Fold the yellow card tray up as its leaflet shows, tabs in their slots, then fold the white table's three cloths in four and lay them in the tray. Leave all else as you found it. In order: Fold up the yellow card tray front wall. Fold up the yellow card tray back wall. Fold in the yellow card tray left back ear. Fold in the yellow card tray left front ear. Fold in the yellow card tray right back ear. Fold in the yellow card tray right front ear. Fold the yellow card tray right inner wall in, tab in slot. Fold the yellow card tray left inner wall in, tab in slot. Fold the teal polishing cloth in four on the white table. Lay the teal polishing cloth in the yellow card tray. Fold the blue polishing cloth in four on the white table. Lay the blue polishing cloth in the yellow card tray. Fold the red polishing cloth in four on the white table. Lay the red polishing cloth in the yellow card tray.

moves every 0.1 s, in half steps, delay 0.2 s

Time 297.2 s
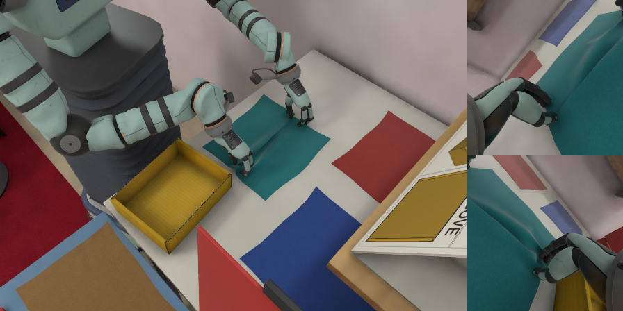C555 R503695378501600499571498429021t513523604i518557606m503556605e413654369 L541694416501600498429502571021t512478605i518444606m504444605e486649497

Rt503524491i499485494m501492497 Lt501493498i500504499m500501499
Rt502517494i499490496 Lt501487496i500508498m500504499
Rt501506498i500497499m500498500 Lt501500500i500499500m500501500
Rt500502500i500499500m500501501 Lt500505502
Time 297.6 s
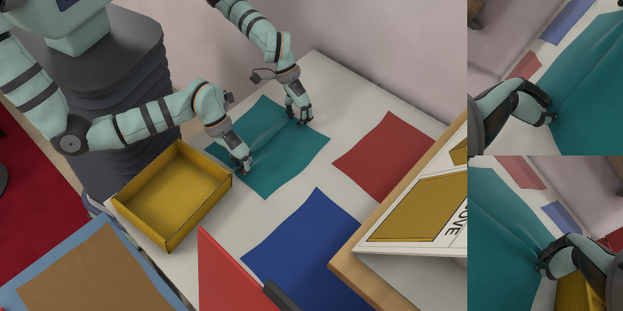C555 R503695378501600499571498429002t513535602i518547603m504551603e413654369 L541695416501600498429502571017t512475604i518447605m504445605e486649497

Rt500500501i500499500 Lt500509503m500498501
Rt500499501i500500501 Lt500505502i500500501m500501501
Rt500497501i500501501m500501501 Lt501494498i500506498m500503499
Rt499494502i500502501 Lt500500501i500501500m500502500
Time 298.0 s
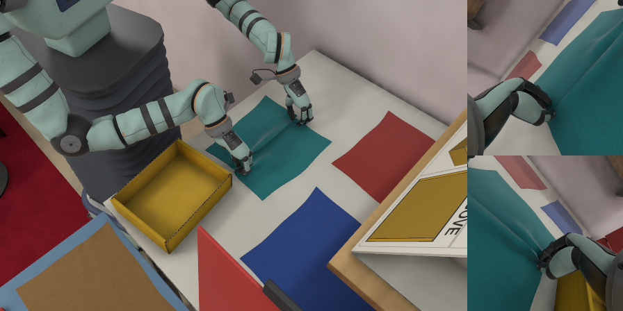C555 R503695378501600499571498429002t513535602i517548604m504550604e413654369 L541695416501600498429502571012t513471604i518446605m504447605e486649497

Rt500499501i500501501 Lt500498499i500503499m500502499
Rt501508498i500496499m500499500 Lt501487495i499509497m500505498
Rt502515494i500491496m500496498 Lt500501500i500499500m500501500
Rt501511496i500493497m500496499 Lt501491497i500505498m500503499
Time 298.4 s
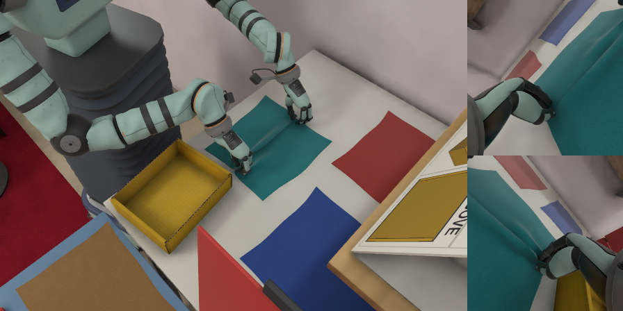C555 R503695378501600499571498429004t513533603i517549605m504551604e413654369 L541695416501600498429502571007t513469603i518449605m504449605e486649497

Rt500507498i500496499m500498500 Lt499508503i501496502m500498501
Rt500504498i500497499m499500500 Lt500501501i500501500m500501500
Rt500502499i500498499 Lt501492497i499507498m500504499
Rt500503499i499497499 Lt502481491i499514494m500508497
Rt501510496i499493497m500497499 Lt504475485i499518491m500509495
